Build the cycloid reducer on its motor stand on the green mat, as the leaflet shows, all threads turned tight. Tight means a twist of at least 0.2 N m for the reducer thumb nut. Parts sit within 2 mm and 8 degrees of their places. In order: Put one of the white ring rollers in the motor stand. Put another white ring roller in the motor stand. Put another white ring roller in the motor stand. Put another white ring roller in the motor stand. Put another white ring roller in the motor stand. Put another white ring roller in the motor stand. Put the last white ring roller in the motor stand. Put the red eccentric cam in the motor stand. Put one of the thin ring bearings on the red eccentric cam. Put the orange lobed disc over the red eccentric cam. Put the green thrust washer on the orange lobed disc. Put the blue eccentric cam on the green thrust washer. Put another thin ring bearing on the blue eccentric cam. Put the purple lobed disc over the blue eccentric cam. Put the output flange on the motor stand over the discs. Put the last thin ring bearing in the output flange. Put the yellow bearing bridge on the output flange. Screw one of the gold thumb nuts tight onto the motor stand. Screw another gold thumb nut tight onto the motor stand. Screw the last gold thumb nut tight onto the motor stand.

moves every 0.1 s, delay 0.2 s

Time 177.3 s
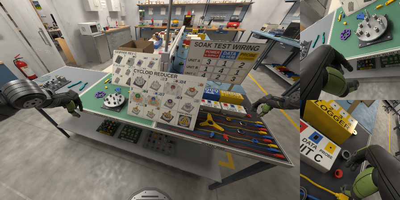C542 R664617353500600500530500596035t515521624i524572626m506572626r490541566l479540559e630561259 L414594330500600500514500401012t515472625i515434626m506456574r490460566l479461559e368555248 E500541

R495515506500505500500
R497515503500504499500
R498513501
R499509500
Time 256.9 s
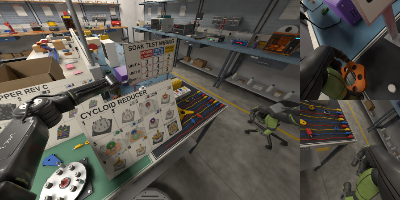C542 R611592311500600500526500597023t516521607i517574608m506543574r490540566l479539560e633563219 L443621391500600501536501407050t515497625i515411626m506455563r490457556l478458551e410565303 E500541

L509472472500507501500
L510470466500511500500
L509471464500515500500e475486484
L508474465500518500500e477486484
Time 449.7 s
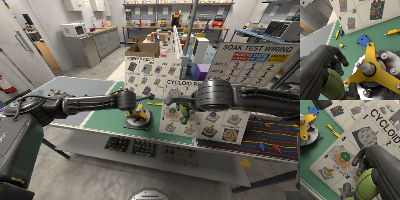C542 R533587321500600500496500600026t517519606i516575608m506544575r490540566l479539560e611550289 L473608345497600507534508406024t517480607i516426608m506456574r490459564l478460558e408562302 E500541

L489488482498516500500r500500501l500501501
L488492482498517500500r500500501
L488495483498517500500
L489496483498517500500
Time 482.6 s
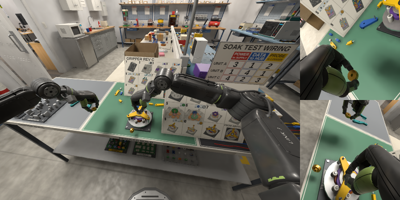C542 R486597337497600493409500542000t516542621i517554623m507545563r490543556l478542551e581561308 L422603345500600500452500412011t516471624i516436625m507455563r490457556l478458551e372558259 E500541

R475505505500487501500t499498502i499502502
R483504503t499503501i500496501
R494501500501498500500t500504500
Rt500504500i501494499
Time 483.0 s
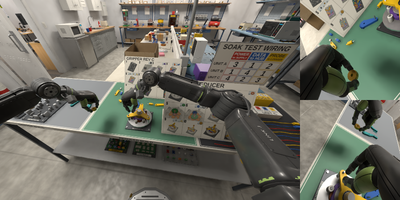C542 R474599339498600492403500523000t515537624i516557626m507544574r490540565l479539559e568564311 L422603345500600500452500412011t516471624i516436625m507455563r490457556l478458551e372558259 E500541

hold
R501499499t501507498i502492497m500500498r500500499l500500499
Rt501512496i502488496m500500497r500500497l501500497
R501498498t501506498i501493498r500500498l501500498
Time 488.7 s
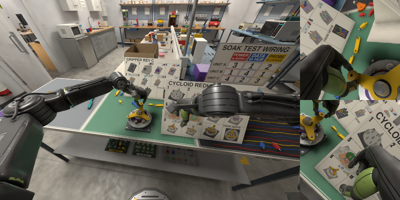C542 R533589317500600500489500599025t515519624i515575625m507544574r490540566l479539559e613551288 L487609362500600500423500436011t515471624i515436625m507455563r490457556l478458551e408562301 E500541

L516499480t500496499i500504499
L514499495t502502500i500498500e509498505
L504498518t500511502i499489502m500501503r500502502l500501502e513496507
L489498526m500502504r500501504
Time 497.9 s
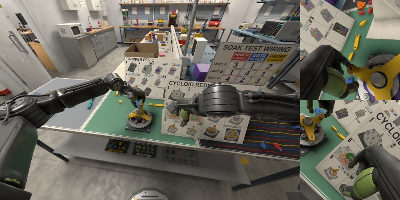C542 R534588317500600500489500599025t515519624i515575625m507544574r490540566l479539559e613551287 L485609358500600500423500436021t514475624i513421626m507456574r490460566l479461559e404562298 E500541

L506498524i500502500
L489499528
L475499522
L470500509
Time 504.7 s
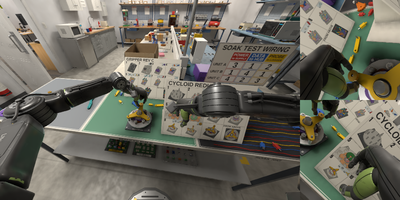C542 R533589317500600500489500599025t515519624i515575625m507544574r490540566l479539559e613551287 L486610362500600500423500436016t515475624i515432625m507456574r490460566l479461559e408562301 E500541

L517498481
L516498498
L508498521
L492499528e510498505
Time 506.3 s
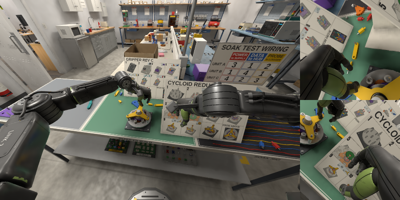C542 R533589318500600501489499599025t515519624i515575625m507544574r490540566l479539559e612551288 L492609364500600500423499436018t519477624i516433625m507456574r490460566l479461559e411562304 E500541

L465503491t481500501i500499500
L482506477t481501501
L507501469t496501500
L526498475t501500500
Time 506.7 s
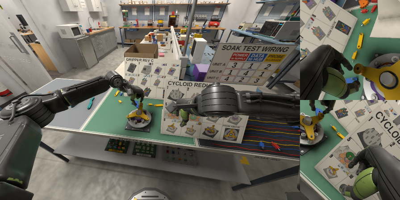C542 R533589318500600500489500599025t515519624i515575625m507544574r490540566l479539559e612551288 L481610363500600500423500436016t515475624i515431625m507456574r490460566l479461559e406563301 E500541

L539498484t503500500i502510499e521496513
L528496506i502514499
L512496525i500504500
L490499530i499500500
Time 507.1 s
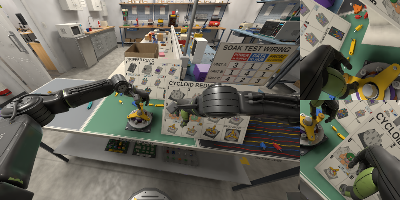C542 R533589317500600500489500599025t515519624i515575625m507544574r490540566l479539559e613551287 L491609357500600500423500436017t515475624i515430625m507456574r490460566l479461559e407562301 E500541

L474501523i499498500
L465502507i500499500
L465503491t484500501
L481506476
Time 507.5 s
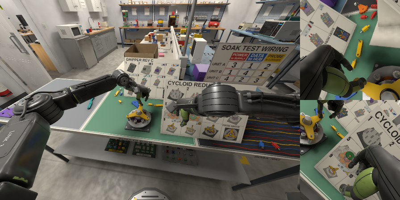C542 R533589318500600500489499599025t515519624i515575625m507544574r490540566l479539559e612551289 L487608367501600499423500436016t534475623i515432625m507456574r490460566l479461559e411562305 E500541

L506501469t495500500
L522498479t498500500e504495503
L533498489
L517497502i503515498
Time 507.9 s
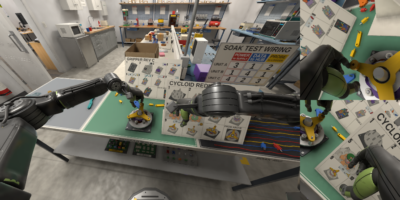C542 R534589317500600500489500599025t515519624i515575625m507544574r490540566l479539559e614551286 L483610359500600501424501434022t515475624i513420626m507456574r490460566l479461559e404562297 E500541

L497497512i501505499
L491500510i500501500
L495501504i499498501
hold
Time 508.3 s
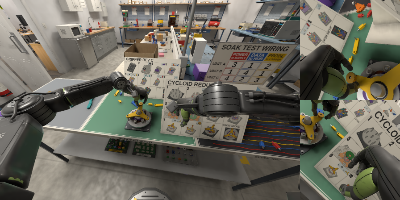C542 R533588317499600501489499599025t515519624i515575625m507544574r490540566l479539559e612551288 L486609362499600500423500436016t515475624i516433625m507456574r490460566l479461559e407561302 E500541

hold
hold
hold
L500498499
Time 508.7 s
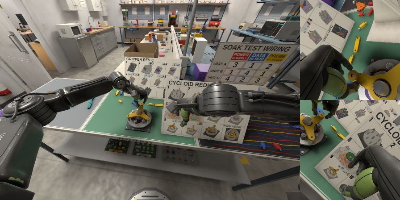C542 R533588317500600500489500599025t515519624i515575625m507544574r490540566l479539559e613551287 L487609362500600500423500436017t515475624i515431626m507456574r490460566l479461559e408562301 E500541

hold
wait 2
L499500499
L499501499
hold
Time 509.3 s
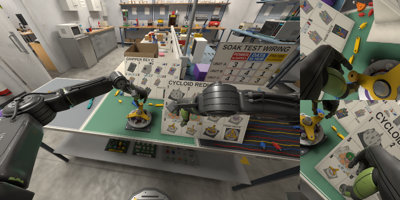C542 R533588317500600500489500599025t515519624i515575625m507544574r490540566l479539559e613551288 L487609362500600500423500436017t515475624i515431626m507456574r490460566l479461559e408561301 E500541

hold
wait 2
L499499499t500495500i500507500
hold
L500500500t500495500i500507500
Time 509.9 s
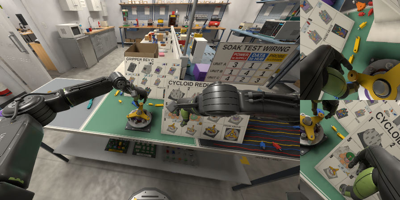C542 R533588317500600500489500599025t515519624i515575625m507544574r490540566l479539559e613551288 L486610362500600500423500436017t515475624i515431626m507456574r490460566l479461559e408562301 E500541

Lt500499500
Lt502484495i503518494m500500499r500500499l500500499
Lt504468487i506531485m500500497r500500497l500500498
Lt505459479i508540477l501500497
L499499498i508539478m500500497r500500497
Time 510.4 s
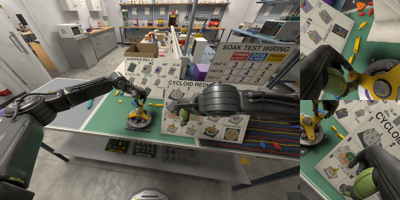C542 R533588317500600500489500599025t515519624i515575625m507544574r490540566l479539559e613551288 L486610362500600500423500436010t515472625i515437626m507456573r490460566l479461559e408562302 E500541

Lt506459480m500500497r500500497l501499497
Lm500500497r500500497
L499499499500502500500t506461481m500500497r500500497l500500498
L500499499500513500500m500500497r500500497l500500498
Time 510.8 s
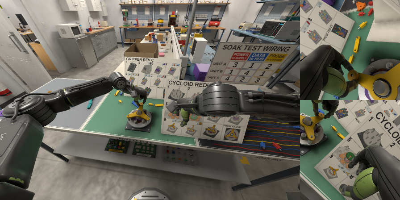C542 R533588317500600500489500599025t515519624i515575625m507544574r490540566l479539559e613551287 L486610362500600500423500436009t514470624i516437626m507456570r490460562l479461555e408562301 E500541

L500499499500522500500
L500499498500516500500t505460480m500500497r500499497l500499498
L500499498
Lm500500497
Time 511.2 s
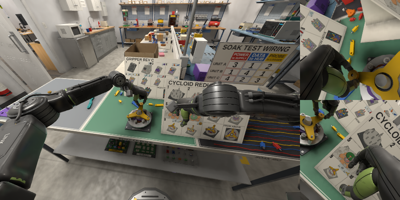C542 R533588317500600500489500599025t515519624i515575625m507544574r490540566l479539559e613551287 L486610362500600500412500453009t518470624i515437625m507456566r490460559l479460553e409563302 E500541

hold
L500499498500502500500t501461480m500499498r499499499l500499499
L501499498500506500500
L501499497500510500500
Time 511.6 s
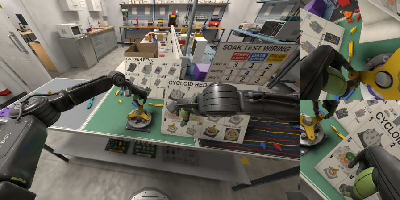C542 R533588317500600500489500599025t515519624i515575625m507544574r490540566l479539559e613551287 L486610362500600500411500455009t518470624i515437625m507456563r491459557l479460552e409564302 E500541

L501499498500508500500t500461481i508540478r500498499
hold
hold
hold
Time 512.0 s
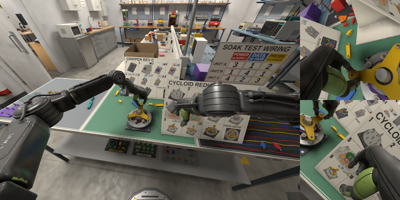C542 R533588317500600500489500599025t515519624i515575625m507544574r490540566l479539559e613551287 L486610362500600500406500465009t520469624i515437625m507455562r490458556l478459551e411565302 E500541

L501499498500501500500
L501499498500506500500
L501499498500511500500t497462481
L501499498500508500500
L501499498500503500500
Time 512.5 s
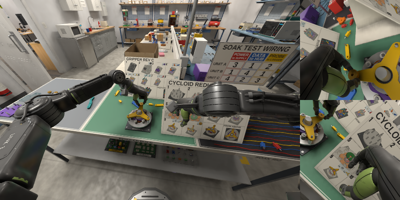C542 R533588317500600500489500599025t515519624i515575625m507544574r490540566l479539559e613551287 L486610363500600500405500470009t520469624i515437625m507455562r490457556l478459551e411565303 E500541

hold
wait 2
L501499499500502500500
L501499499500507500500
L501499499500510500500t496462481i508541477
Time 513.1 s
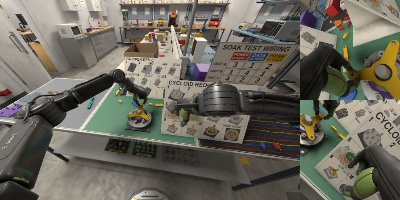C542 R533588317500600500489500599025t515519624i515575625m507544574r490540566l479539559e613551287 L486610363500600501403500474009t520469624i515437625m507455562r490457556l478459551e413566303 E500541

L501499499500508500500
hold
hold
Lt495462481
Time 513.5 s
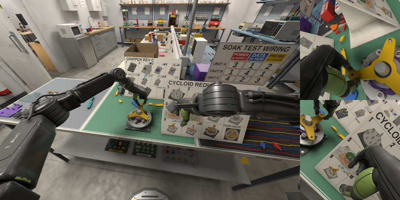C542 R533588317500600500489500599025t515519624i515575625m507544574r490540566l479539559e613551288 L486610363501600500401501484009t520470624i515437625m507455562r490457556l478459551e415566304 E500541

L500499499500501501500
L501499499500506501500
L501499499500511500500
L501499499500508500500t494462481
hold
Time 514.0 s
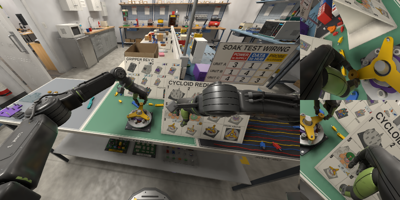C542 R533588317500600500489500599025t515519624i515575625m507544574r490540566l479539559e613551288 L486610363500600500400500490009t520470624i515437625m507455562r490457556l478459551e416566305 E500541

hold
L500499499500507500500e507498502
L500499499500512500500t493462481i508541476
L501499499500509500500
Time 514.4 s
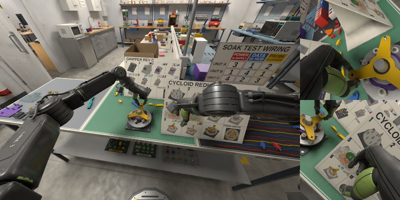C542 R533588317500600500489500599025t515519624i515575625m507544574r490540566l479539559e613551288 L487610363500600500400500496009t519470624i515437625m507455562r490457556l478459551e418567306 E500541

hold
hold
L500499498500507500500
L500499498500511501500t492462481i508542476
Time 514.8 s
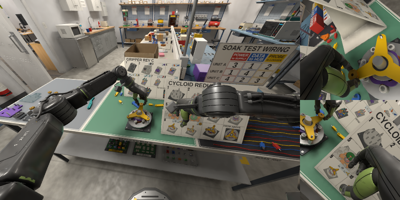C542 R533589317500600500489500599025t515519624i515575625m507544574r490540566l479539559e613551288 L487610363500600500400500505009t519470624i515437625m507455562r490457556l478459551e420567307 E500541

L501499499500509501500
hold
hold
Lt491462481
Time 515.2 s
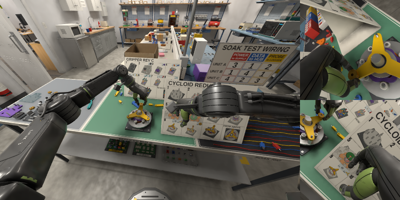C542 R533589317500600500489500599025t515519624i515575625m507544574r490540566l479539559e613551287 L486610363500600500401500516009t519470624i515437625m507455562r490457556l478459551e423567308 E500541

hold
L501499499500506500500
L501499499500511500500
L501499499500509500500
hold
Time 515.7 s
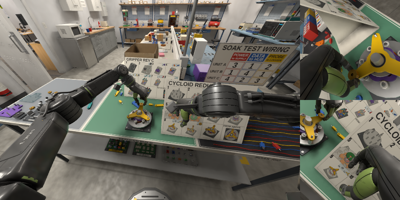C542 R533589317500600500489500599025t515519624i515575625m507544574r490540566l479539559e613551288 L487610363500600500402500521009t519470624i515437625m507455562r490457556l478459551e425566308 E500541

hold
Lt498471488i506534484
Lt506511506i500504499
Lt509527512i497485504
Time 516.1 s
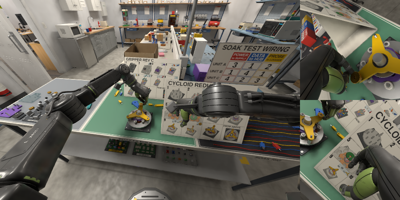C542 R533589317500600500489500599025t515519624i515575625m507544574r490540566l479539559e612551287 L489610362501600500404501527000t506443612i517449622m507454562r490457556l478459551e427566308 E500541

Lt508527510i497483504
Lt508526507i498486501
Lt510536507i499488500m500499503r500502504l500500503
Lt509540507m500500505r500501504l500501503
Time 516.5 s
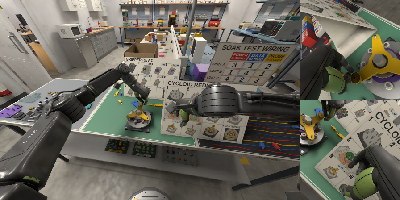C542 R533589317500600500489500599025t515519624i515575625m507544574r490540566l479539559e612551288 L488609363501600501404501527000t508451617i515436626m507455562r490457556l478459551e427566309 E500541

Lt510543507m500503508r500502507l501502506
Lt512544506m499502508l500501504
L486506499t515546505m499501506r500500504l500500503
Lt515547503m499500504r500500502l500500502
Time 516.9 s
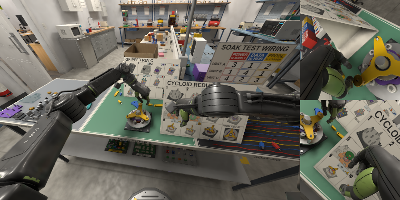C542 R533589317499600500489500599025t515519624i515575625m507544574r490540566l479539559e611551288 L489608363502600501404501528004t509461618i514427625m507456569r490459561l479460556e427566309 E500541

Lt516548502m500500502r500500502
L487509499t516538498
L497488499t499488501r500500502l500500501
L497474495t493474503
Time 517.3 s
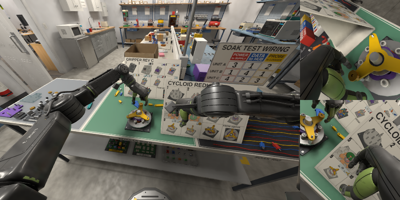C542 R533589317500600500489500599025t515519624i515575625m507544574r490540566l479539559e612551288 L486610363500600500404500527049t523506623i515426625m506457574r490459565l478460558e427566309 E500541

L486471485t491473502e475487493
L472477475500499500500r500501500
L462485468500498500500t497494499l501501501
L459492465
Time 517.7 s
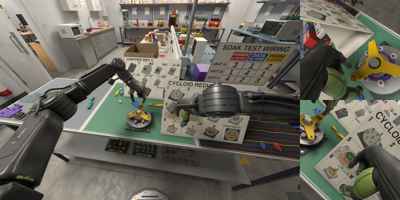C542 R533589317499600500489500599025t515519624i515575625m507544574r490540566l479539559e612551287 L482601358500600500404499526027t518484625i515426625m506457574r490459566l478460559e421562307 E500541

L459497464499498500500t498499500
L460498464499498500500e456503468
L461499463e459500466
L462499463500498500500e461499462
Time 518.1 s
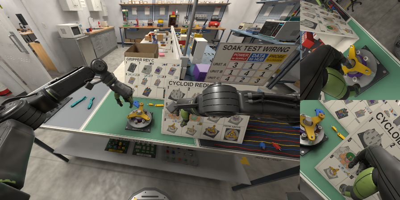C542 R533589317500600500489500599025t515519624i515575625m507544574r490540566l479539559e613551287 L465598344500600501403499524024t515480624i515426625m506457574r490460566l479461560e401563297 E500541

L460499463
L460499464499498500500
L461499464
L462499464499499500500
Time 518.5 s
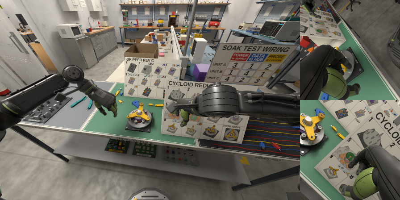C542 R533589317500600500489500599025t515519624i515575625m507544574r490540566l479539559e613551288 L448598328500600501402499521023t515480624i515426625m506457574r490460566l479461560e384563280 E500541

L462500463
L463503462
L465506461499502500500
L468511460499504500500
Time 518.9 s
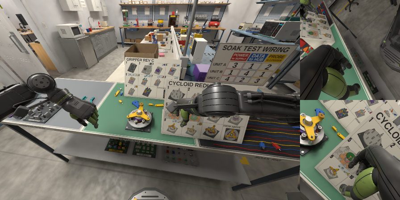C542 R534589318500600500489500599025t515519624i515575625m507544574r490540566l479539559e613551288 L431598312500600501402500520023t515480624i515426625m506457574r490460566l479461560e372561260 E500541

L471516459500506500500
L475519459500508501500
L479524461499509501500
L482530463499510500500e500492471
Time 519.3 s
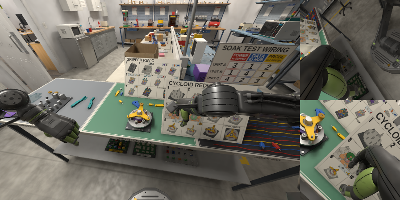C542 R534589318500600500489500599025t515519624i515575625m507544574r490540566l479539559e613551288 L417604295500600501404500526023t515480624i515426625m506457574r490460566l479461560e367557239 E500541

L487536467500509500500e502495480
L492541473500507501500e501497488
L497546479499506501500
L500548485500505500500
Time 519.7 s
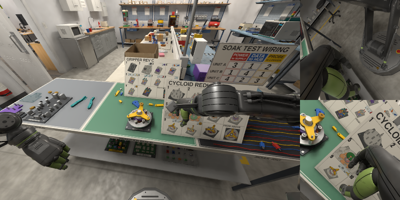C542 R534589318500600500489500599025t515519624i515575625m507544574r490540566l479539559e613551288 L410619279500600500408500539023t515480624i515426625m506457574r490460566l479461560e368552226 E500541

L503550489500504500500
L506550492500503500500
L507550494501502500500
L508551494501502500500
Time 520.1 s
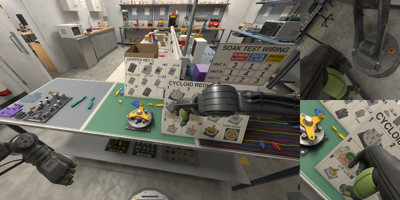C542 R533589318500600500489500599025t515519624i515575625m507544574r490540566l479539559e613551288 L411641273500600500411500546023t515480624i515426625m506457574r490460566l479461560e367554228 E500541

L511550494500502500500
L514548495500502501500
L520546496
L526544496501501500500
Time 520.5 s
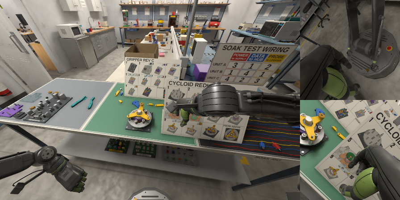C542 R534589318500600500489500599025t515519624i515575625m507544574r490540566l479539559e613551288 L414664271500600499412501548023t515480624i515426625m506457574r490460566l479461560e368563239 E500541

L531541497e512530527
L534539497
L537536499
L539534498
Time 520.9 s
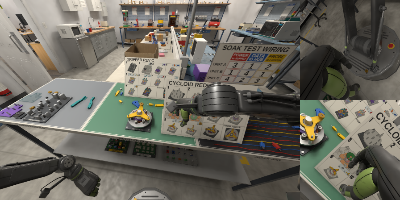C542 R534589318500600500489500599025t515519624i515575625m507544574r490540566l479539559e613551288 L426683270500600500413500550023t515480624i515426625m506457574r490460566l479461560e372576251 E500541

L540533498
L540532498
L541532498
L541532498e533532517
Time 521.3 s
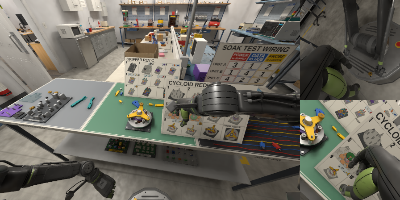C542 R533588318500600500489500599025t515519624i515575625m507544574r490540566l479539559e613551288 L442699269500600500413500549023t515480624i515426625m506457574r490460566l479461560e381591261 E500541

L539531498e534529515
L535528498
L529523499
L521516500
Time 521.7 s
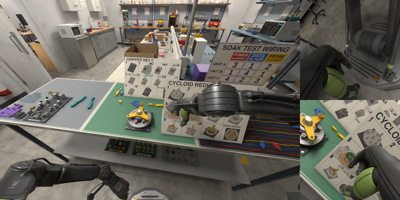C542 R533589318500600500489500599025t515519624i515575625m507544574r490540566l479539559e613551288 L460714268500600500413500550023t515480624i515426625m506457574r490460566l479461560e395606268 E500541

L511508499
L503502499
hold
hold
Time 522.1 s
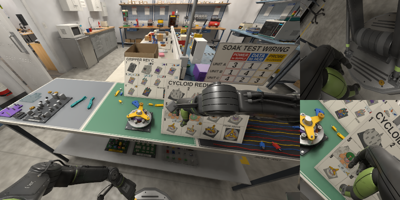C542 R533588318500600500489500599025t515519624i515575625m507544574r490540566l479539559e613551288 L467720268500600500413500550023t515480624i515426625m506457574r490460566l479461560e404613269 E500541

hold
hold
hold
L499500500
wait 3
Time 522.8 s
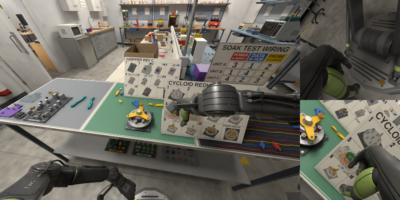C542 R533589318500600500489500599025t515519624i515575625m507544574r490540566l479539559e613551288 L467720269500600500413500550023t515480624i515426625m506457574r490460566l479461560e404613269 E500541

L500500500
L500501500
Re499501501 L500503499e501504501
Re499503501 L500506499e500506502
Re499504501 L500508500e500509501
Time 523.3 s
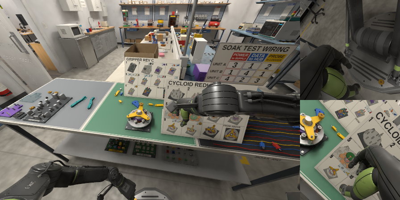C542 R533588318500600500489500599025t515519624i515575625m507544574r490540566l479539559e613551288 L467721269500600500413500550023t515480624i515426625m506457574r490460566l479461560e405613269 E500541

R500498499e499505501 L501509500e500511500
R500498499e498506501 L500511499e500512500
Re498506501 L500513499e500514500
Re498507501 L500515500e499516500
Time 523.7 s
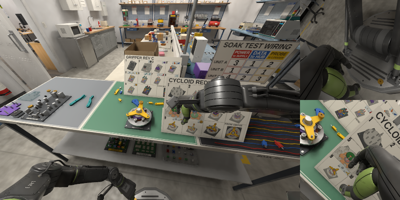C542 R533584318500600500489500599025t515519624i515575625m507544574r490540566l479539559e612548288 L467720269500600500413500550023t515480624i515426625m506457574r490460566l479461560e405613269 E500541

Re498508501 L500516499e499518500
Re497508501 L500517499e499518500
Re497508501 L500518500e500519501
Re497509500 L500520500e500520500
